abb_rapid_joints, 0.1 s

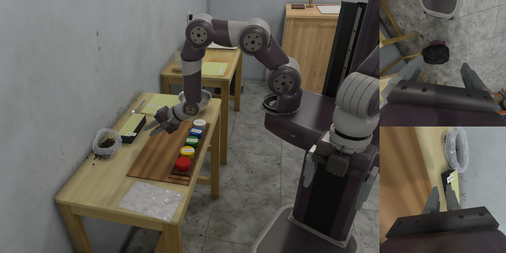R joints 64 39 34 106 0 -53 90, 270 -623 73, 35 -72 -59, 26 -53 80, 20. L joints -16 5 20 99 0 56 16, 404 89 280, 0 0 -100, 0 100 0, 94. Torso joints 616. Base. Camera 934 162 755, -63 -55 -55, -63 77 -4
T_ROB_R: MoveAbsJ [64.1,39.2,33.5,106.2,0.1,-52.6,90.0], vmax, fine, tool0;
T_ROB_R: g_MoveTo 20.0;
T_ROB_L: MoveAbsJ [-16.0,5.0,20.4,98.6,0.0,56.1,15.9], vmax, fine, tool0;
T_ROB_L: g_MoveTo 94.0;
Set_torso [616.0];
Set_base [0.0,0.0,0.0];

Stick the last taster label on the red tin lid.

T_ROB_R: MoveAbsJ [64.2,46.9,36.6,98.7,0.4,-66.5,90.1], vmax, fine, tool0;
T_ROB_L: MoveAbsJ [-15.9,4.9,20.4,98.6,0.0,56.1,15.9], vmax, fine, tool0;
Set_base [-0.1,-0.2,0.0];
